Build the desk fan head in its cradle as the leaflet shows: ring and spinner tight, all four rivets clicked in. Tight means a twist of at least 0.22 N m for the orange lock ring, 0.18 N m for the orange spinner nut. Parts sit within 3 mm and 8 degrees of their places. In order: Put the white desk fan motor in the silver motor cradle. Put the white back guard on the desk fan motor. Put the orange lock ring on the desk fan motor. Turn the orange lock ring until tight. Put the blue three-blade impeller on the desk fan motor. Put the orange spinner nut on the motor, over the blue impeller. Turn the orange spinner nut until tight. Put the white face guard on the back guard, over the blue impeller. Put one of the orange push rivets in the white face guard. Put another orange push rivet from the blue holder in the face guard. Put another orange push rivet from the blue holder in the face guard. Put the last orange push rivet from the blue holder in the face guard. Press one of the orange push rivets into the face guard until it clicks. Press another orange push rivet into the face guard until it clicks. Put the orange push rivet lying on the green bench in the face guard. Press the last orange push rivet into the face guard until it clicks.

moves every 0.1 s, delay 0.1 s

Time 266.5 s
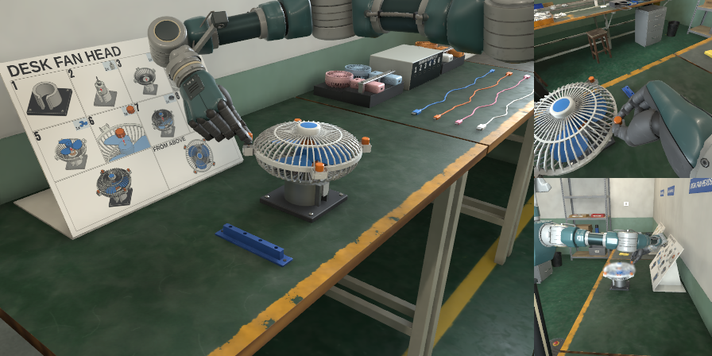C526 R491583474565576504506500400002t516534625i516558626m507544565r490542558l478541553e533535516

hold
R501499499
R501500499
R501501499
hold
R502501499
R502502500
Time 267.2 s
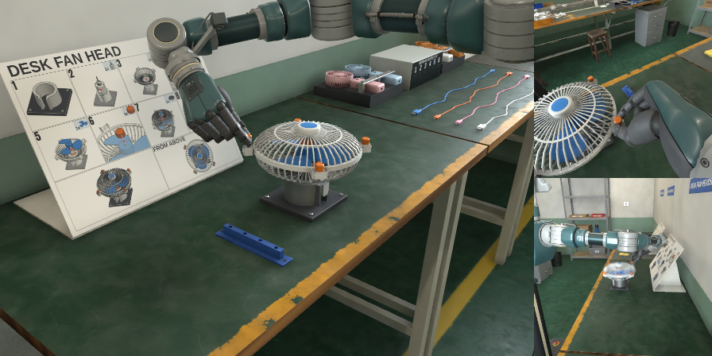C526 R491584474565576504506500400002t516534625i516558626m507544565r490542558l478541553e533535516

R502502500
hold
R501501499
hold
R502500500
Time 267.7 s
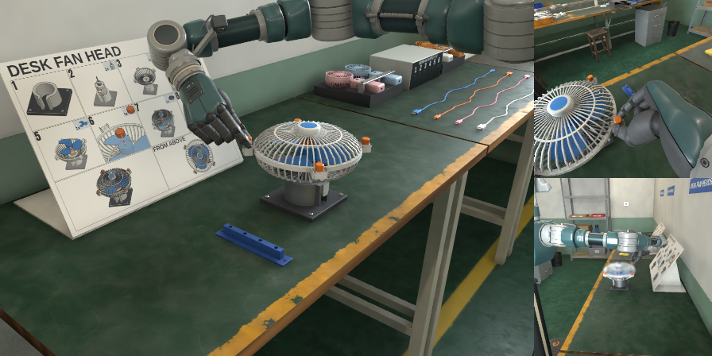C526 R491585474565576504506500400002t516534625i516558626m507544565r490542558l478541553e532535516

R502500500
hold
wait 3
R502498500
hold
R502498500
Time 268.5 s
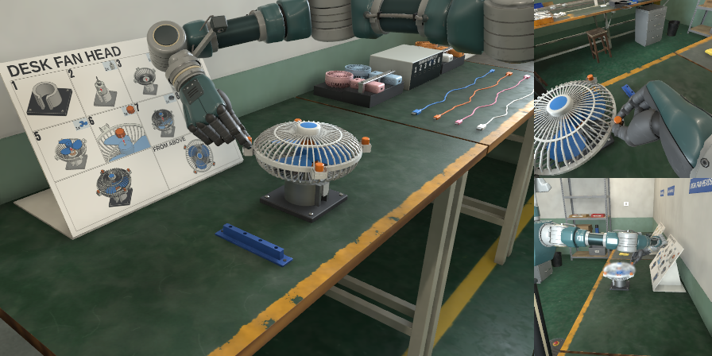C526 R491585474565576504506500400002t516534625i516558626m507544565r490542558l478541553e533535516

hold
Rt499507498
R502499499
hold
Rt500505498i500495498
Rt500502500i500498500
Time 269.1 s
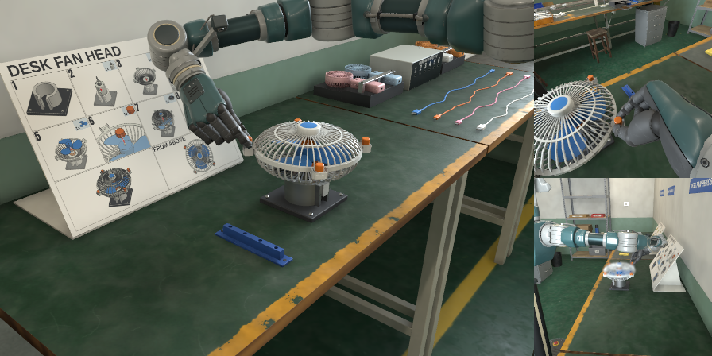C526 R491585474565576504506500400002t515534625i516558626m507544565r490542558l478541553e533535516

Rt501500500i500501500
Rt500499500i500501500
Rt500498500i500502500
Rt500497500i500502500
Rt500496500i500504500
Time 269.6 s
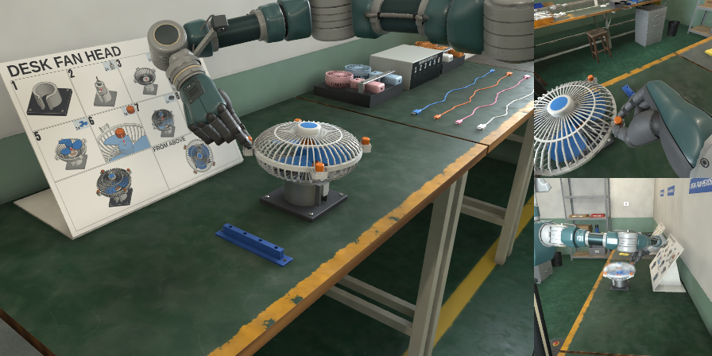C526 R491585474565576504506500400006t515531625i516560626m507544565r490542558l478541553e533535516

Rt500498500m500500502r500500502l500500502
Rm500499505r500500503l500500503
Rt500501500i499501500m500500504r500500504l500500503
Rm499501504r500500503
Rm499501503l500500502
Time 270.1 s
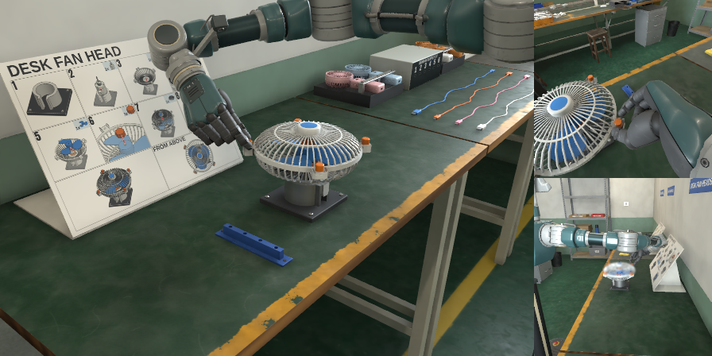C526 R491585474565576504506500400010t515529625i515564626m507544569r490542562l478541556e533535516

Rm500500502r500500502
R501498500t500499500i500501500m500500502
R501494500t500497500i500503500r500500502l501500501
R501489500500500501500m500500502r500499501
R501488500500500504500r500499501l500499501
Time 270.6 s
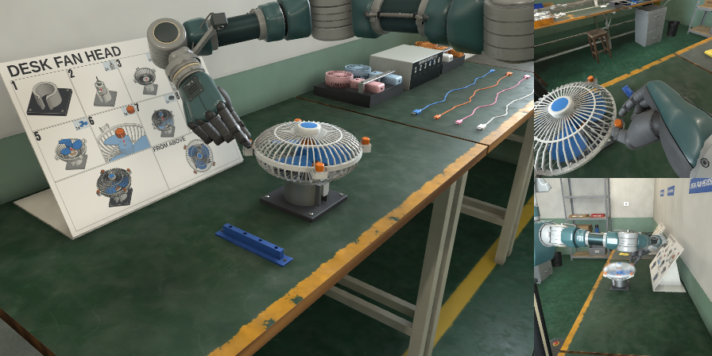C526 R491583474564577504506500400013t515527625i515566626m506545573r490541565l478541558e533535516

R502488500500500508500m500499501r500499501l500499501
R503488500499501513500
R503488501499501516500
R504489501499501518500
R504490501499502519500
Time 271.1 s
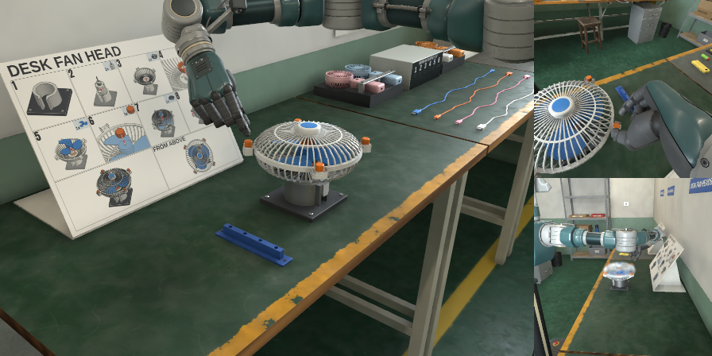C526 R491577474541591503504501400013t515527625i515567626m506544574r490540566l478540559e541531524

R504490501499502519500
R504490501499502519500
R505493501499501518500e526496517
R507496500499501518500e526499516
R506499500499501515500
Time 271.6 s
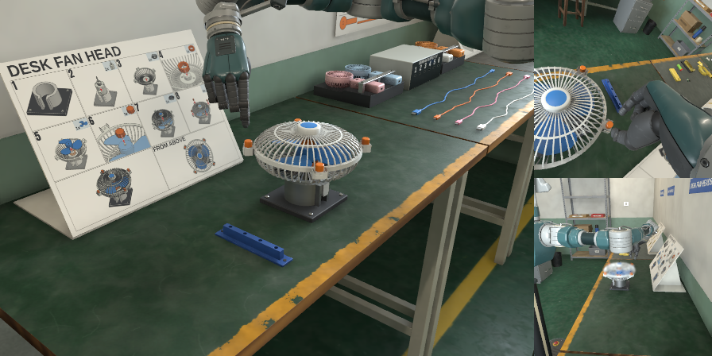C526 R492574475508600501501501400013t515527625i515567626m506544574r490540566l478540559e555528533

R505499500499501511500
R503500500499501506500
hold
hold
hold
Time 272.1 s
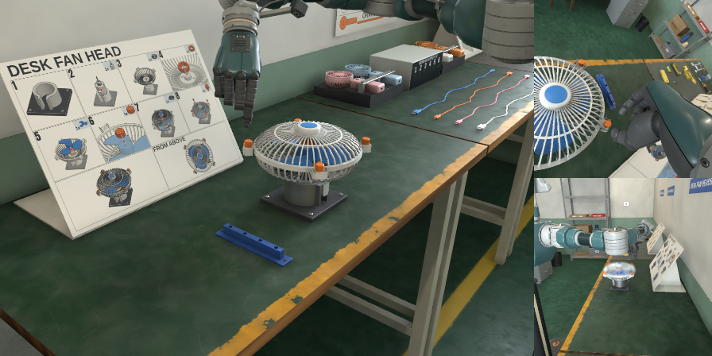C526 R492574475500600500500500400013t515527625i515567626m506544574r490540566l478540559e561528536

hold
Ri500502500
Rt515506500i499514500m500499504r500500501
Rt540524491i501537497m498509530r500500517l501499507
Rt549543476i505558484m497552551r496526548l497508531
Rt533555461i509555475m498596529r493578545l487542544
Rt500555458i509533480m501592496r493597513l479575521
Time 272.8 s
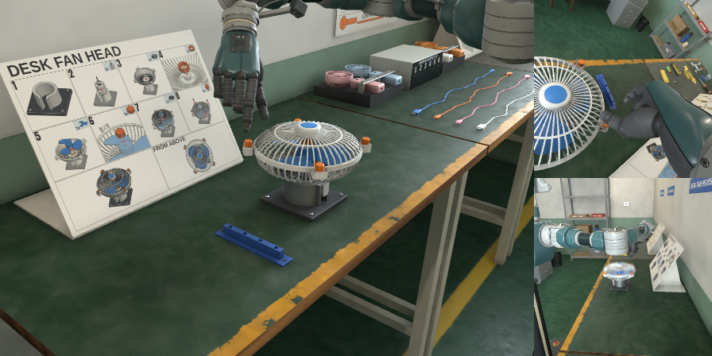C526 R492574475500600500500500400028t568568602i520626612m503597627r486570617l474550594e560528536

Rt489535473i506514489r497573482l484567496
Rt491514489i503506494m501516489r500522488l494532488
Rt501498502i498492507m499500500r500503498l499509494
Rt497486510i492463524m499464517r501475514l500496503
Rt488472513i491431526m500415506r504432511l507462512
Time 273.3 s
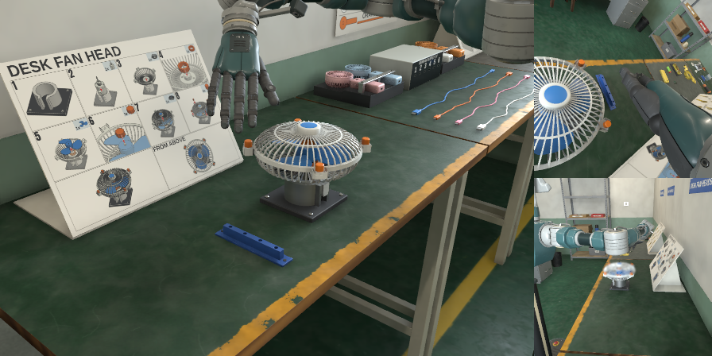C526 R492574475500600500500500400020t560597581i522627612m504637616r483631610l459614593e560528536

Rt475461506i495427514m502409469r507410475l516430494
Rt469458495i500447500m502441453r506435450l516436464
Rt477471492i501475496l504466459
Rt487484495l504493475
Ri500496499m500499494r500499494l503500493
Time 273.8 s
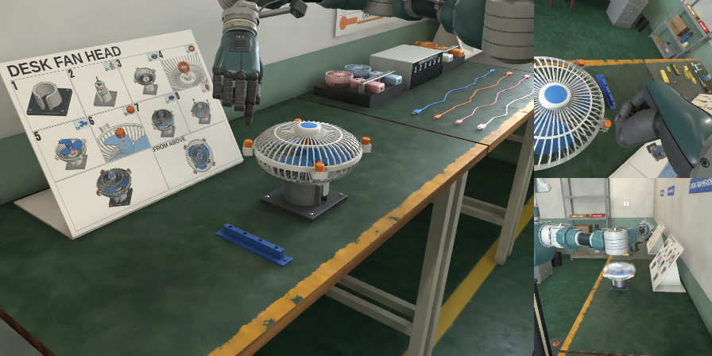C526 R492574475500600500500500400000t525548582i517551625m506544579r490540571l476538564e560528536

Rt497497499i500497499r500500496l502500497
R501503499i500498500
R501507499t499499499
R501509499
R501509500
